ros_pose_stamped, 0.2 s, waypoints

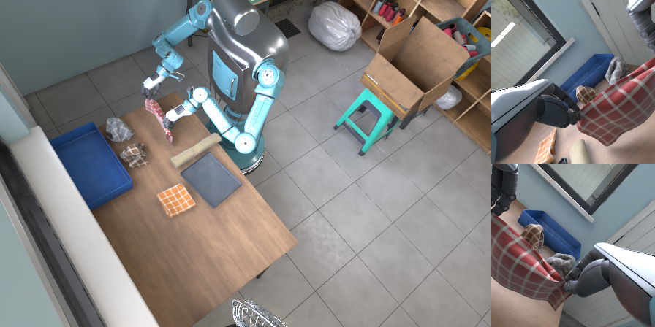R 496 -113 155, 26 3 -97, 97 -4 26, 0, tips 12 34 125, 18 48 124, 4 50 125. L 502 82 157, 26 -5 -97, -96 4 -26, 0, tips 15 -47 123, 20 -60 125, 4 -43 121. Base. Camera 932 908 1505, -39 -31 -87, -78 61 13
right_pose: {position: {x: 0.4955, y: -0.1126, z: 0.1554}, orientation: {x: 0.714, y: 0.688, z: 0.103, w: 0.081}}
right_gripper: {position: 0.0000}
right_thumb: {thumb_x: 0.0115, thumb_y: 0.0342, thumb_z: 0.1251}
right_index: {index_x: 0.0176, index_y: 0.0479, index_z: 0.1244}
right_middle: {middle_x: 0.0039, middle_y: 0.0499, middle_z: 0.1252}
left_pose: {position: {x: 0.5023, y: 0.0816, z: 0.1575}, orientation: {x: -0.683, y: 0.718, z: -0.106, w: 0.078}}
left_gripper: {position: 0.0000}
left_thumb: {thumb_x: 0.0153, thumb_y: -0.0470, thumb_z: 0.1230}
left_index: {index_x: 0.0204, index_y: -0.0601, index_z: 0.1246}
left_middle: {middle_x: 0.0043, middle_y: -0.0435, middle_z: 0.1213}
base: {forward: 0.0000, left: 0.0000, turn_left: 0.000}

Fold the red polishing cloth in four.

right_pose: {position: {x: 0.5066, y: -0.1127, z: 0.1517}, orientation: {x: 0.711, y: 0.688, z: 0.115, w: 0.088}}
right_thumb: {thumb_x: 0.0175, thumb_y: 0.0604, thumb_z: 0.1153}
right_index: {index_x: 0.0191, index_y: 0.0362, index_z: 0.1186}
right_middle: {middle_x: 0.0048, middle_y: 0.0426, middle_z: 0.1211}
left_pose: {position: {x: 0.5135, y: 0.0813, z: 0.1571}, orientation: {x: -0.683, y: 0.716, z: -0.119, w: 0.084}}
left_thumb: {thumb_x: 0.0179, thumb_y: -0.0686, thumb_z: 0.1120}
left_index: {index_x: 0.0200, index_y: -0.0456, index_z: 0.1194}
left_middle: {middle_x: 0.0047, middle_y: -0.0422, middle_z: 0.1209}
